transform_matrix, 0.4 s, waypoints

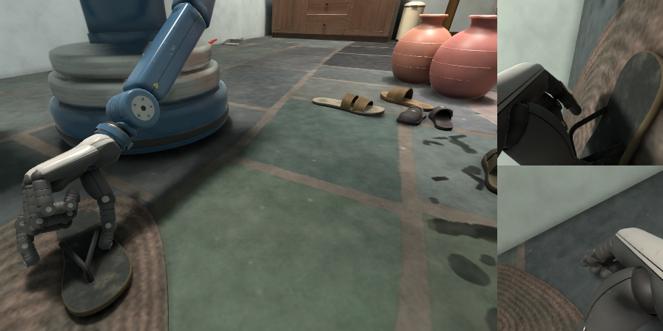R 453 -427 198, 77 32 -55, 17 -93 -32, 136, tips 21 -16 175, 30 149 177, 6 149 178, -18 150 173, -40 147 146. L 648 -218 49, 65 -11 -75, -8 98 -21, 55, tips 23 -15 177, 22 -120 178, 9 -62 105, -14 -57 94, -30 -56 84. Camera 1064 -73 398, -77 37 -52, 43 90 -1
right matrix: 0.613 0.168 0.772 0.453 -0.151 -0.934 0.324 -0.427 0.775 -0.315 -0.547 0.198; gripper: 0.136; thumb: 0.021 -0.016 0.175; index: 0.030 0.149 0.177; middle: 0.006 0.149 0.178; ring: -0.018 0.150 0.173; little: -0.040 0.147 0.146
left matrix: -0.757 -0.078 0.648 0.648 -0.193 0.975 -0.108 -0.218 -0.624 -0.207 -0.754 0.049; gripper: 0.055; thumb: 0.023 -0.015 0.177; index: 0.022 -0.120 0.178; middle: 0.009 -0.062 0.105; ring: -0.014 -0.057 0.094; little: -0.030 -0.056 0.084

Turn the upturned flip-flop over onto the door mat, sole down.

right matrix: 0.614 0.168 0.772 0.453 -0.150 -0.934 0.323 -0.427 0.775 -0.314 -0.548 0.198; thumb: 0.021 -0.015 0.175; index: 0.030 0.148 0.177
left matrix: -0.759 -0.077 0.647 0.646 -0.201 0.972 -0.120 -0.219 -0.620 -0.221 -0.753 0.054; gripper: 0.058; thumb: 0.027 -0.012 0.177; ring: -0.014 -0.057 0.093; little: -0.030 -0.055 0.084
